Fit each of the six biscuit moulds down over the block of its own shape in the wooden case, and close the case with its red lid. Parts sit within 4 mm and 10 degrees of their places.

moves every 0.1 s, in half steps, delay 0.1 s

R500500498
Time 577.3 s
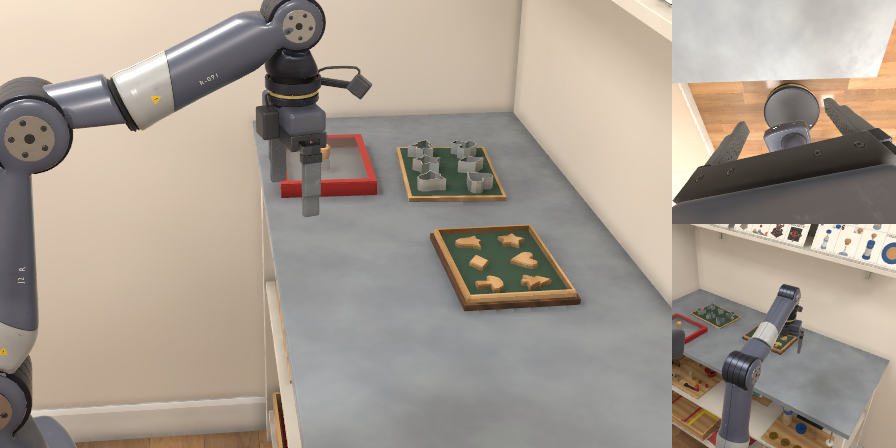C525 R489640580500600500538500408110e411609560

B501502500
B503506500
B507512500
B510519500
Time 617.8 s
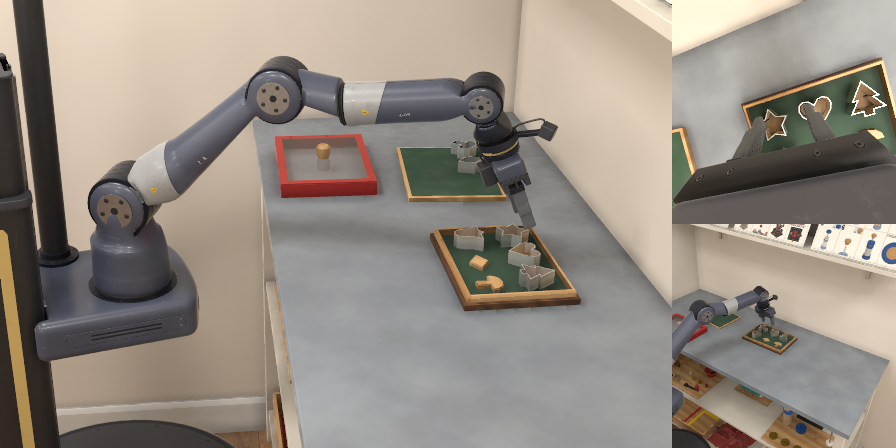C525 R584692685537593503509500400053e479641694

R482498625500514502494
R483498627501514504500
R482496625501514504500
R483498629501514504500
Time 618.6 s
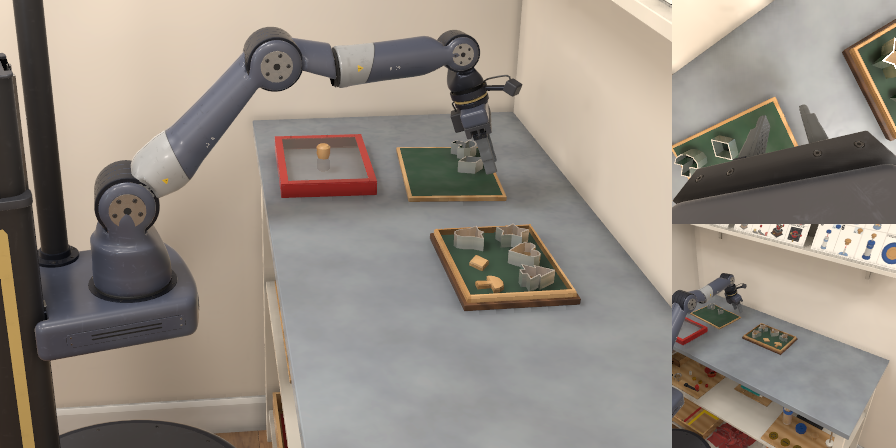C525 R576692740533594496487500401046e475636721

R485500626501510504500
R485506616500508502500
R486512600500506502500
R490518562502504500500
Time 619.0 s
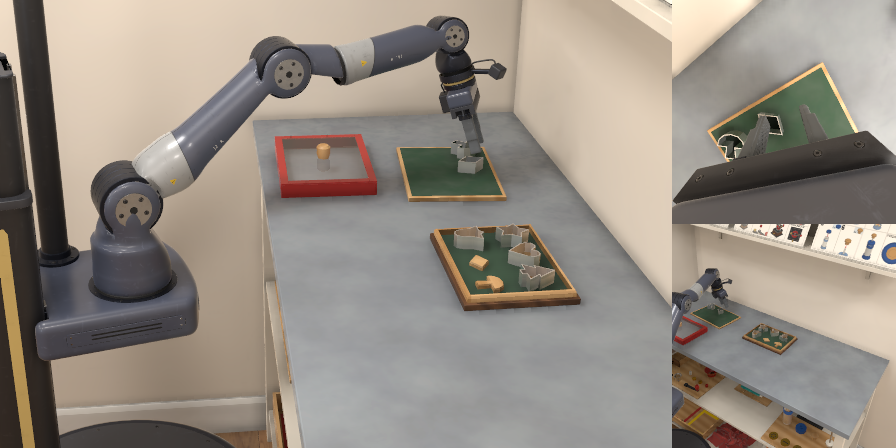C525 R572693767530595493480499402046e477644736

R496526525
R499518504
R498510500
hold
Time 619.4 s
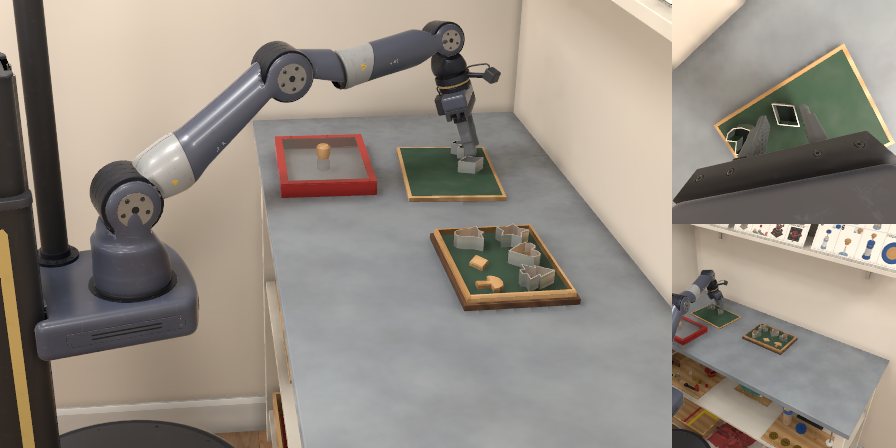C525 R572698773530595493479500402046e478647740

R500500498
hold
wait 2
R498498498
R498500498
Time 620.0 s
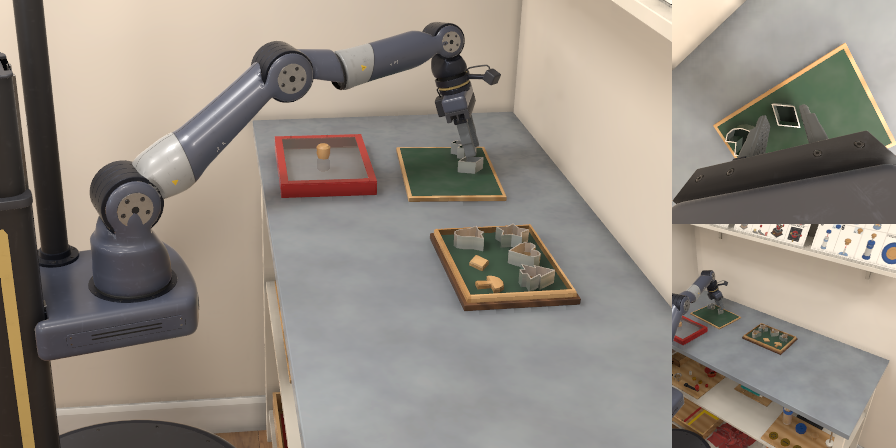C525 R572698773530595493479500402046e478647740

R498514498
R496530499
R498532498
R498526498
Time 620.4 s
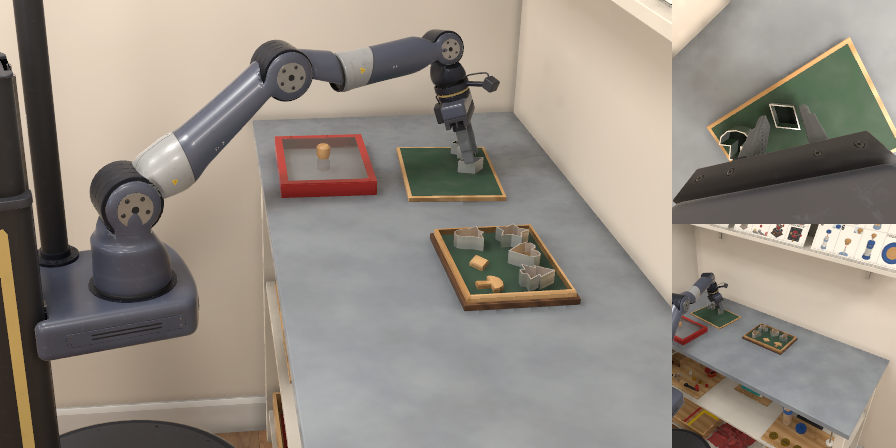C525 R572703773530595493479500402046e477647740

R498516498
hold
hold
R500498498500498500480
hold
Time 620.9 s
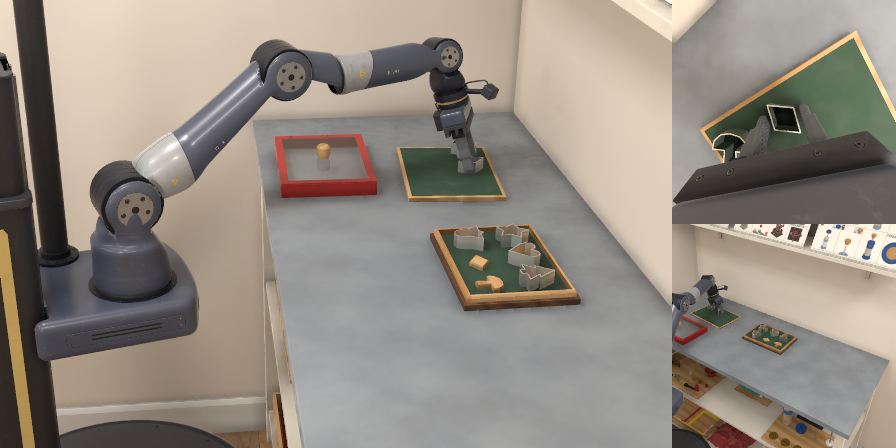C525 R572706773530595493479500402046e477647740

hold
R498500498
hold
hold
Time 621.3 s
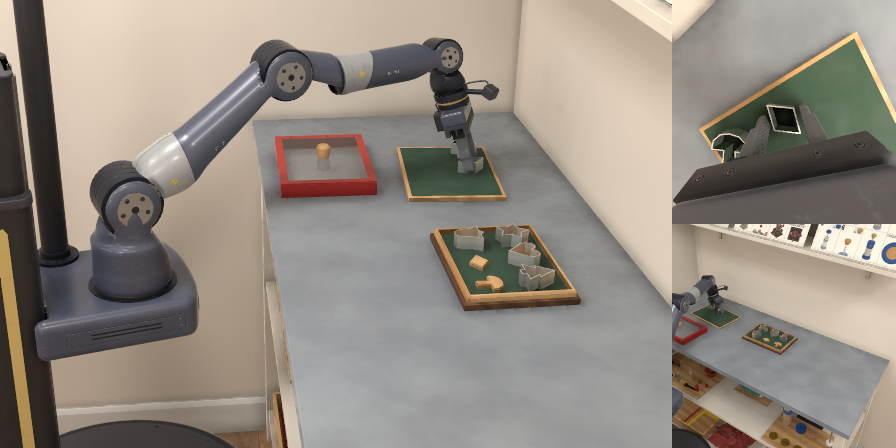C525 R572706773530595494479500402043e477647740

hold
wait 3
R500498498500500500490
R500494498
R498482498
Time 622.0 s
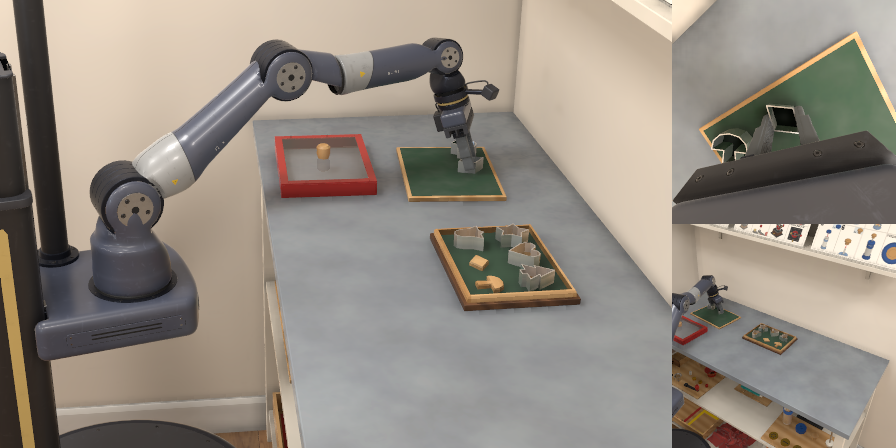C525 R572706773530595494479500402032e477647740

R497464494
R495440470500492500500
R494428438500482500500
R490446404502470500500
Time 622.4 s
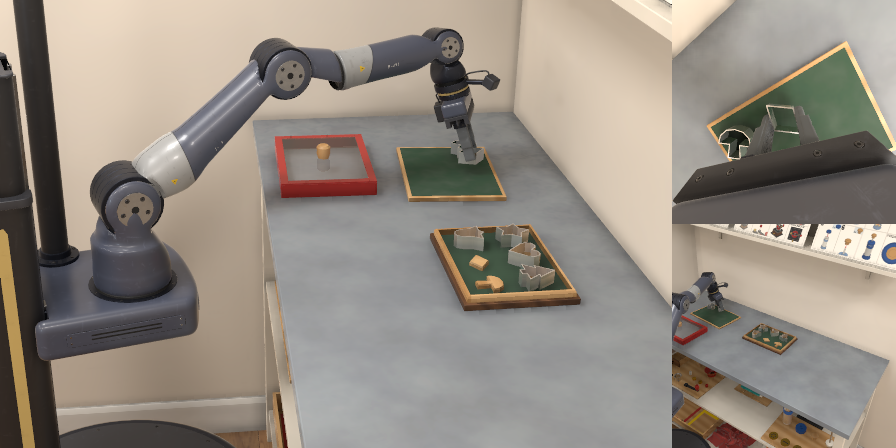C525 R571696769531595495484500401032e475642736

R488470378500460500500
R486488369500456502500
R486496367500450502500
R486500367500448500500
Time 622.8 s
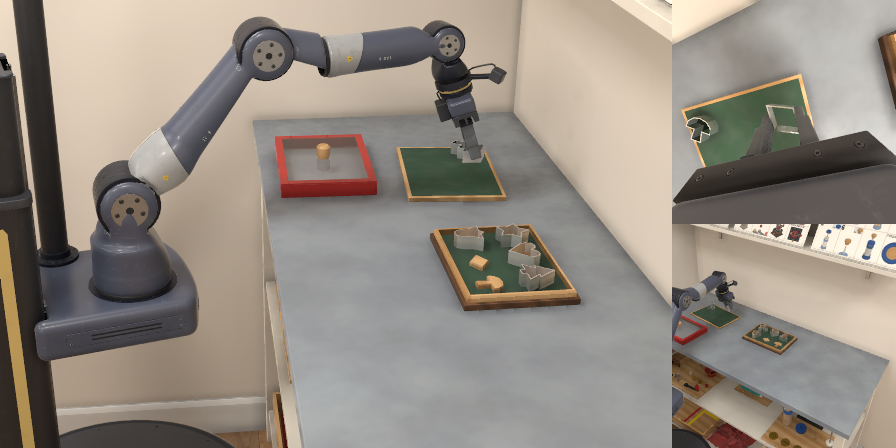C525 R570691746531595503510500400032e470631723

R486498367500446500500
R486498367498444500500
R488498366498444500500
R488498366500446500500
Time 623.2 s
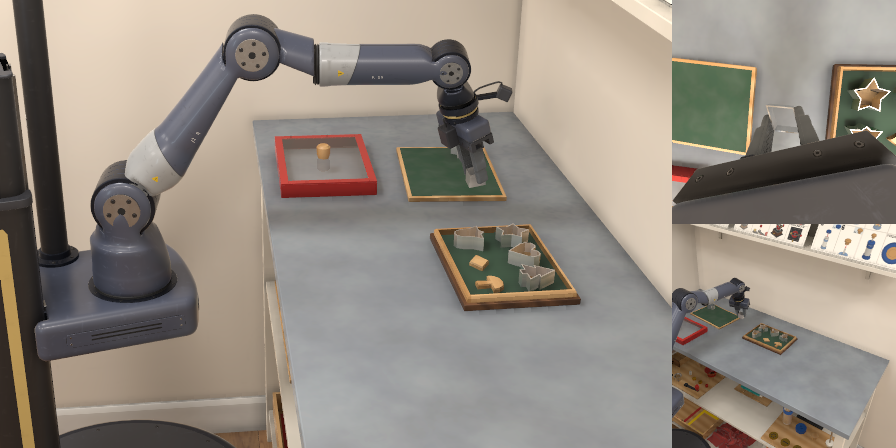C525 R567691717527595515548500412032e467628708

R486500370500448500500
R486502370498452500500
R486504370498456500500
R488516382500464500500
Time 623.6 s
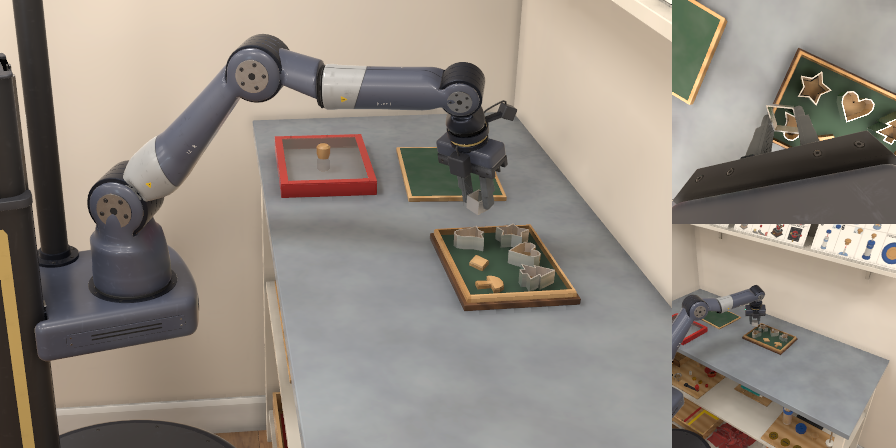C525 R565691688519595524578500438032e471633693

R491528408500476500500
R495532444500488500500
R496532474
R497524492
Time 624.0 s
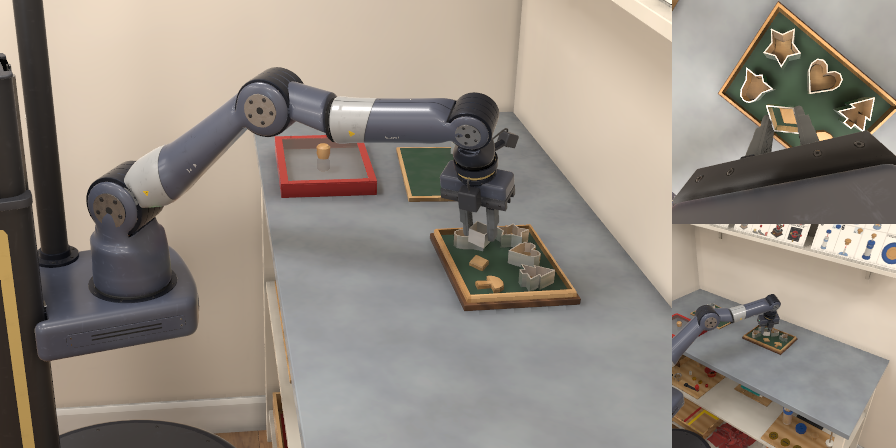C525 R564696668514595528589500454032e476643681

R498516498
R498508502
hold
R498500500
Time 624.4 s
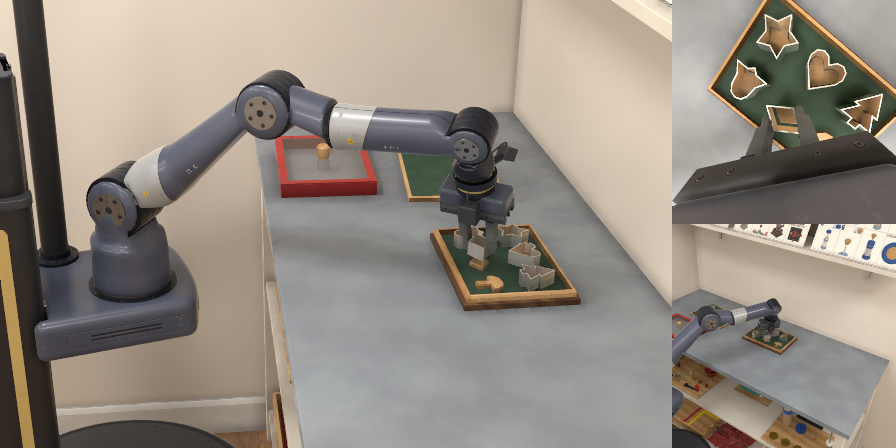C525 R564700667514595528589500454032e476643681

hold
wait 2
R500504498500498498500
R499512496500496498500
R500516498
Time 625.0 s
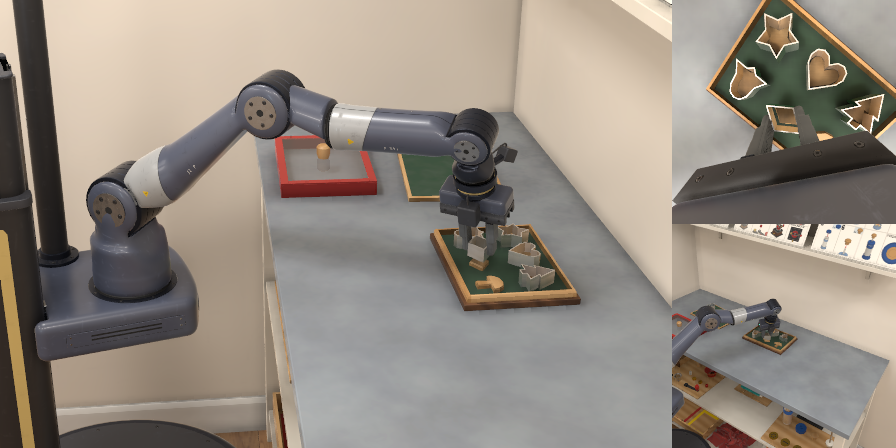C525 R564701667514595528589500455032e476643681

R498516500
R498514500
R498510500
hold
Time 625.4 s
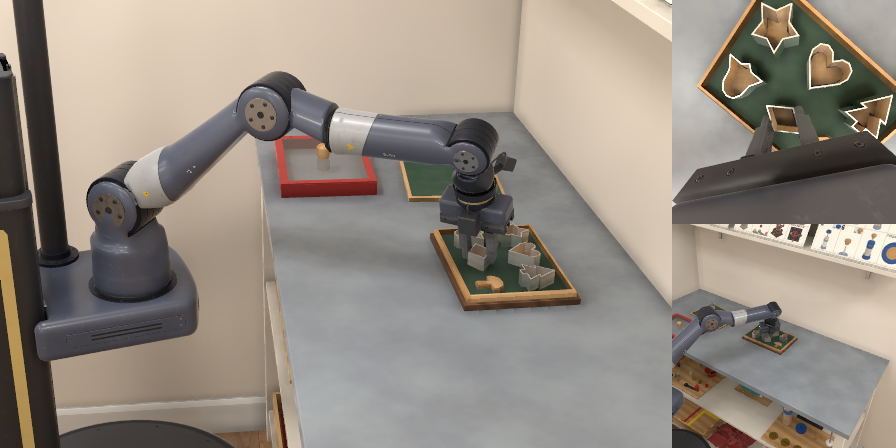C525 R564705666514595528590500456032e477644680

hold
R498498500
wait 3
R498498500500500500511
hold
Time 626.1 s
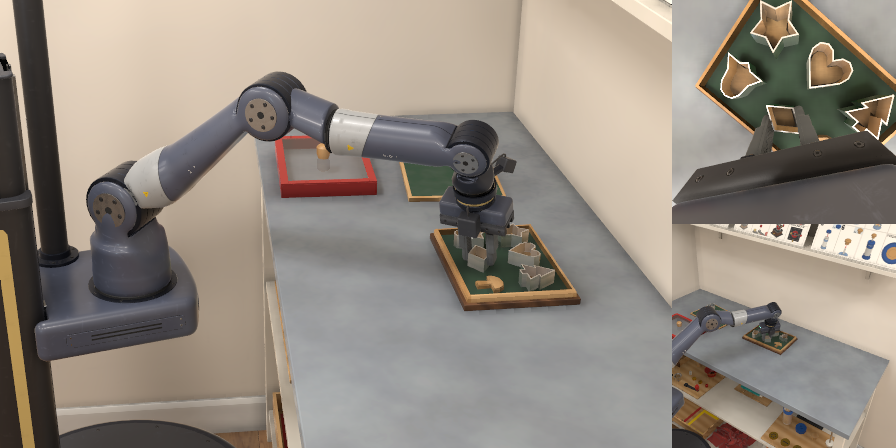C525 R564705666514595528590500456032e477644680

hold
hold
R498494500
R498482502
